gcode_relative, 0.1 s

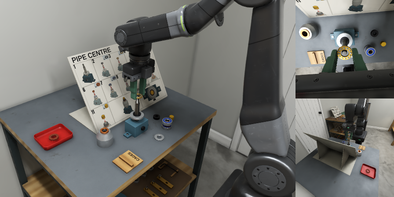R 528 4 165, 0 0 -100, 1 -100 0, 32. Base. Camera 12 556 598, 56 -65 -51, -74 -67 5

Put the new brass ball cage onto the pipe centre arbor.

G91 G1 X-0.4 Y-0.2 Z-8.6 A0.0 B0.0 C0.0 S22.1
